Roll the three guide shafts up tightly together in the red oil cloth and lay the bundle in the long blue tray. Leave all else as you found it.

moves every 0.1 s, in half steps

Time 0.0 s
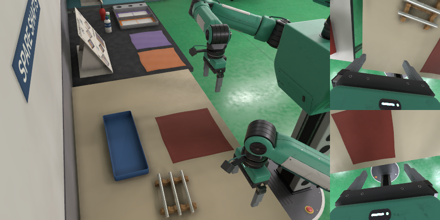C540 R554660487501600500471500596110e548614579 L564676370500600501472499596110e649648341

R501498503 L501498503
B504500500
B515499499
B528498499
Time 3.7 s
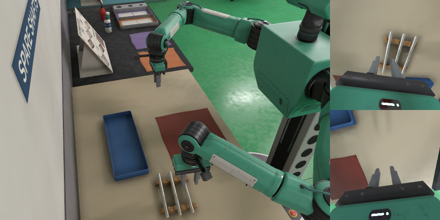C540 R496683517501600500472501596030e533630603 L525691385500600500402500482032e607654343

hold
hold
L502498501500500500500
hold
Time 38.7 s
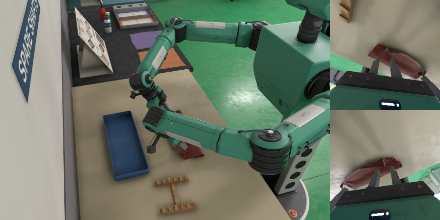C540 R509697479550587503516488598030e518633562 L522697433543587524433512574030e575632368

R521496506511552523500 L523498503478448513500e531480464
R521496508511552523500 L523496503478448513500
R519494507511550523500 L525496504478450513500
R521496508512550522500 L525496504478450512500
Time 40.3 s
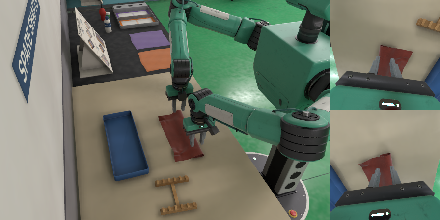C540 R521695484500600500596500528030e523614573 L535696434500600500404500472030e586610361

R504510502500500500538 L500508500498500499538
R504524502 L497522501
R504536502 L496534500
R504538500502500501500 L498538499
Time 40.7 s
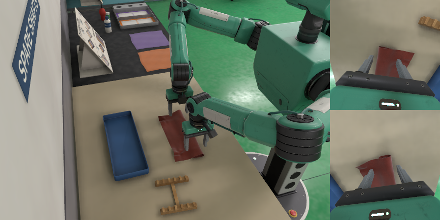C540 R521701484501600499596500528068e522617573 L535702434500600500404500473068e584612362

R504532500 L500532500
R503524499 L502522501
R502520501 L502518501
R502516501e496504485 L502516501
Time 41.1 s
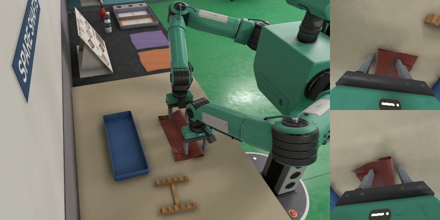C540 R521706484501600499596500528068e521620572 L535707433500600500404500473068e583616362

R502510501
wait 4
L502502501
R502502501
hold
R502504501 L502504501
hold
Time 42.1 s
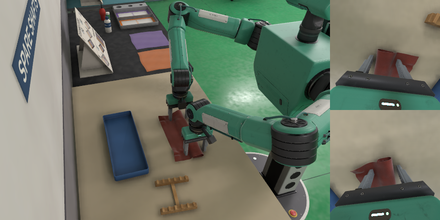C540 R521707484500600499596500528068e521620571 L534708434500600500404500472068e583616362

hold
R504502502503500499493 L504502502500500500493
hold
R504502500503500499493
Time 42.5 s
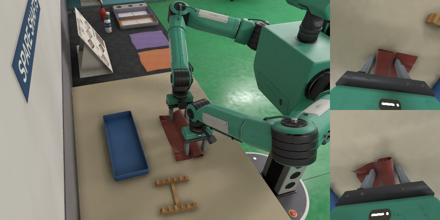C540 R521707484500600499596501528055e521620572 L535708434499600500404499472061e583616362

L505502503499500497493
R506502501504500500493
R506502501 L507502504499500497493
R506504501504498500493
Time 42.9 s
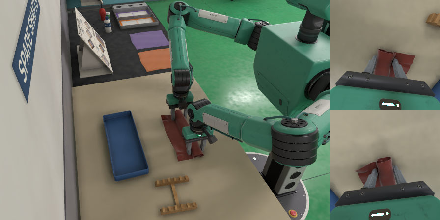C540 R521707484500600499596501528048e521620572 L535708434499600500404499472048e583616362

R506504501 L505504503499500497493
R506502501504500500493 L505504503
R507502499 L504502504499500497493
R507504499504500500493 L506502505
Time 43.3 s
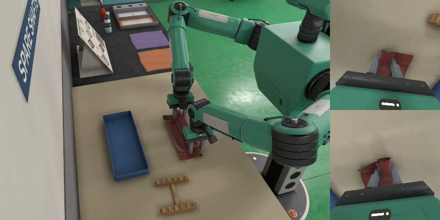C540 R522707484500600498596501528027e521620572 L535708434499600500404499472034e583616362

L506504505498502499493
R506504501506498501493
R506502501 L507502504496502498493
R506502501507500499493
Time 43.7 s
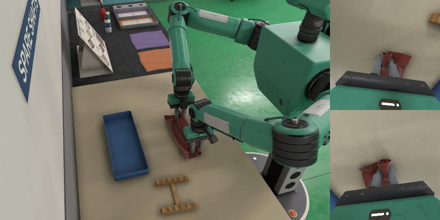C540 R523707484500600497596501528014e521620572 L536708435499600501404499472021e583616361

R506504501 L506504505497500496493
R506504501506500501494
L505504503496502498494
R504504502506500501497
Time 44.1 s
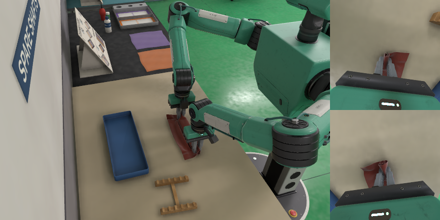C540 R523707484500600497596501528007e522620572 L536708435499600501404499472012e583617361

R502504501 L504504502496500498496
hold
L503504499495502497497
R502504501508500502497
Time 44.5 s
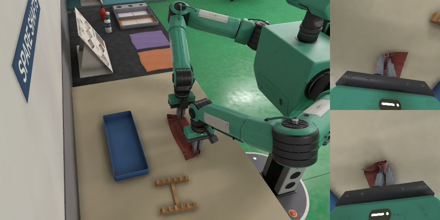C540 R523707484500600497596501528006e522620572 L536708435500600501404500472008e583617361

L502504501496500498497
hold
L504504500496500500497
hold
